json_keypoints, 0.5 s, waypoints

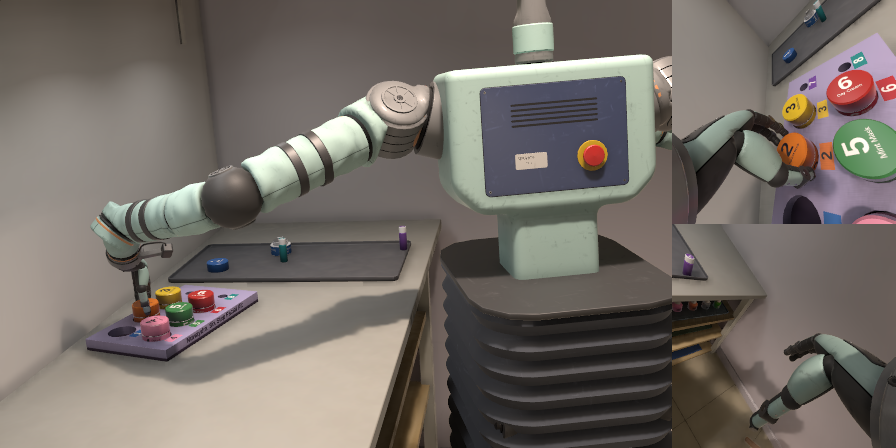R 378 -136 164, 0 0 -100, 100 0 0, 81, tips 13 -10 103, 18 89 104, 3 90 105. L 178 714 50, 0 0 -100, -99 -11 0, 53, tips 22 -7 104, 19 -75 105, 2 -71 104. Base. Camera -1258 406 544, 97 -5 -25, -7 -99 -8
{"right": {"points": [379.0, -135.8, 283.8, 328.2, -136.0, 164.0, 428.8, -136.0, 163.5], "thumb": [12.7, -10.4, 103.3], "index": [17.8, 89.0, 104.3], "middle": [3.4, 89.6, 105.3]}, "left": {"points": [178.0, 714.6, 170.2, 141.2, 710.1, 50.4, 214.0, 718.4, 50.1], "thumb": [21.5, -7.2, 104.1], "index": [19.4, -74.8, 105.2], "middle": [1.7, -71.2, 104.5]}, "base": [0.0, 0.0, 0.000]}

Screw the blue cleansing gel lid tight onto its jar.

{"right": {"points": [378.8, -136.0, 283.6, 327.9, -136.0, 163.8, 428.5, -136.0, 163.3], "thumb": [12.6, -10.3, 103.3]}, "left": {"points": [203.9, 703.2, 205.2, 164.5, 695.8, 85.4, 242.5, 709.5, 85.0], "thumb": [13.5, -3.4, 104.1], "index": [19.9, -75.5, 105.2], "middle": [4.7, -75.2, 105.4]}, "base": [-0.1, 0.1, 0.000]}
